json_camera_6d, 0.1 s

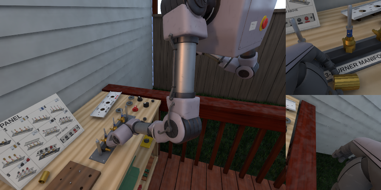R 330 -210 1158, 5 87 49, -64 -35 69, 96, tips 15 -12 123, 26 105 124, 5 106 125, -16 106 122, -40 102 103. L -134 274 872, 27 58 77, 92 8 -38, 13, tips 14 -27 124, 22 -67 125, 5 -44 70, -11 -40 62, -27 -37 55. Base. Camera 686, -4 -87 -49
{"right": {"position": [0.330, -0.210, 1.158], "rotation": [-0.771, 0.341, -0.538, -0.635, -0.351, 0.688], "gripper": 0.096, "thumb": [0.015, -0.012, 0.123], "index": [0.026, 0.105, 0.124], "middle": [0.005, 0.106, 0.125], "ring": [-0.016, 0.106, 0.122], "little": [-0.040, 0.102, 0.103]}, "left": {"position": [-0.134, 0.274, 0.872], "rotation": [0.282, -0.814, 0.509, 0.921, 0.081, -0.380], "gripper": 0.013, "thumb": [0.014, -0.027, 0.124], "index": [0.022, -0.067, 0.125], "middle": [0.005, -0.044, 0.070], "ring": [-0.011, -0.040, 0.062], "little": [-0.027, -0.037, 0.055]}, "base": [0.000, 0.000, 0.000]}

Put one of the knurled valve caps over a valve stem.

{"right": {"position": [0.330, -0.210, 1.158], "rotation": [-0.771, 0.341, -0.538, -0.635, -0.351, 0.688], "gripper": 0.096, "thumb": [0.015, -0.012, 0.123], "index": [0.026, 0.105, 0.124], "middle": [0.005, 0.106, 0.125], "ring": [-0.016, 0.106, 0.122], "little": [-0.040, 0.102, 0.103]}, "left": {"position": [-0.135, 0.263, 0.866], "rotation": [0.283, -0.813, 0.508, 0.921, 0.082, -0.381], "gripper": 0.000, "thumb": [0.016, -0.037, 0.122], "index": [0.021, -0.056, 0.122], "middle": [0.005, -0.044, 0.067], "ring": [-0.011, -0.040, 0.059], "little": [-0.027, -0.037, 0.053]}, "base": [0.000, 0.000, 0.000]}
